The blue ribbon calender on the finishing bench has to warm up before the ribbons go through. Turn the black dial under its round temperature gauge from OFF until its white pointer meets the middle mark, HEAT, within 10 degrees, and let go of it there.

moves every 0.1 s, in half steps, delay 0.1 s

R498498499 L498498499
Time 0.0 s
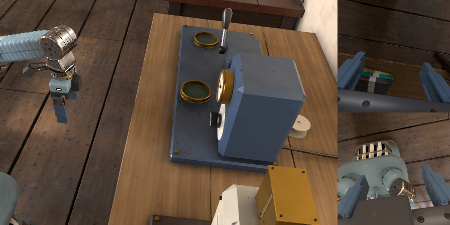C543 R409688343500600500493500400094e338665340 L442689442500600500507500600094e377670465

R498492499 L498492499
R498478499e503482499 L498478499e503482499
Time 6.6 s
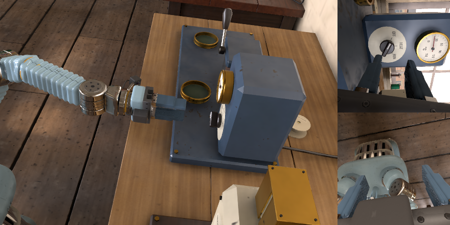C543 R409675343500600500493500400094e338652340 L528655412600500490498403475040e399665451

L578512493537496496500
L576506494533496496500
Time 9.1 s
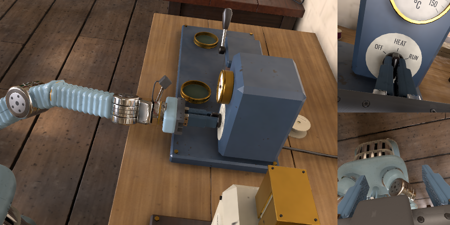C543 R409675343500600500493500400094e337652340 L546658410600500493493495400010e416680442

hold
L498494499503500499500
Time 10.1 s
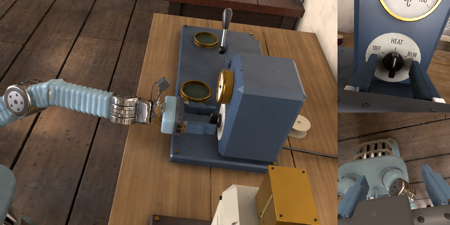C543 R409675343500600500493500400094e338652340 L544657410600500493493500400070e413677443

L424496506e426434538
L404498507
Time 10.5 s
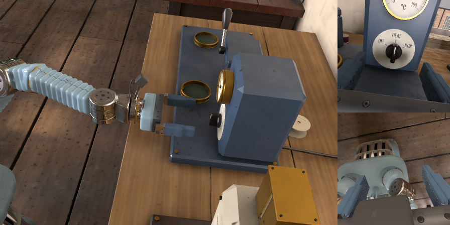C543 R409675343500600500493500400094e338652340 L527657412600499493493500400094e397664452

L428500505499500502500
L453498503
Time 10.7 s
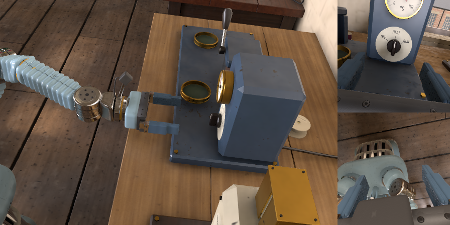C543 R409675343500600500493500400094e338652340 L519657413600500493493499400094e390660455

L477498500
hold
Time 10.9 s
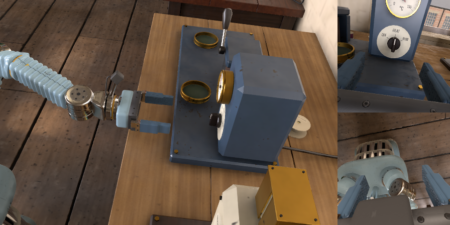C543 R409675343500600500493500400094e338652340 L516657413600500493493500400094e388660457

hold
hold
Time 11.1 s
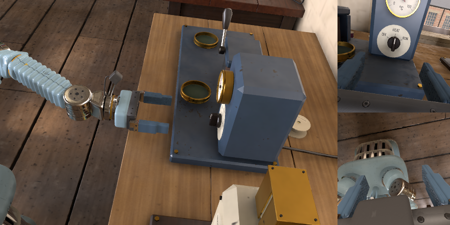C543 R409675343500600500493500400094e338652340 L516657413600500493493500400094e388659457

hold
hold
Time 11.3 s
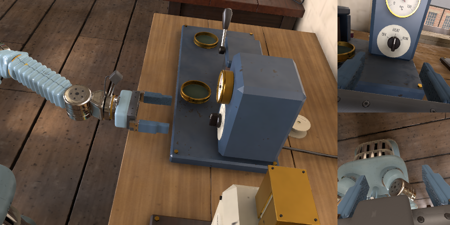C543 R409675343500600500493500400094e338652340 L516657413600500493493500400094e388659457

hold
hold
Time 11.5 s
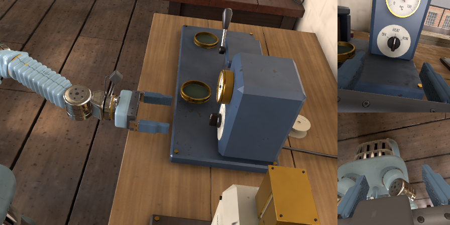C543 R409675343500600500493500400094e338652340 L516657413600500493493500400094e388660457

hold
hold
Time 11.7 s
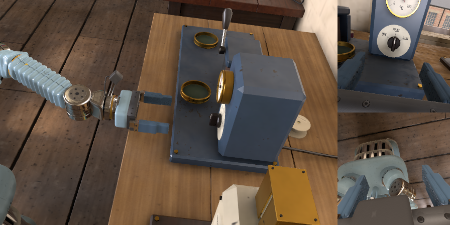C543 R409675343500600500493500400094e338652340 L516657413600500493493500400094e388660457

hold
hold
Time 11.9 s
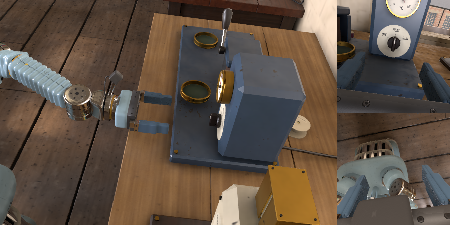C543 R409675343500600500493500400094e338652340 L516657413600500493493500400094e388660457

hold
hold
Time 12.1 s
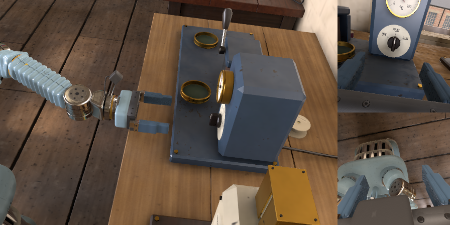C543 R409675343500600500493500400094e338652340 L516657413600500493493500400094e388660457

hold
hold
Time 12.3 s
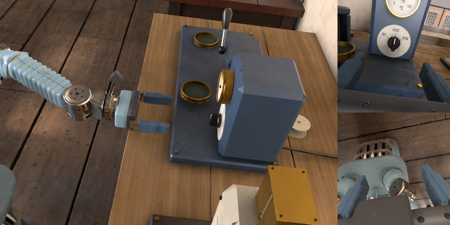C543 R409675343500600500493500400094e338652340 L516657413600500493493500400094e388660457

done
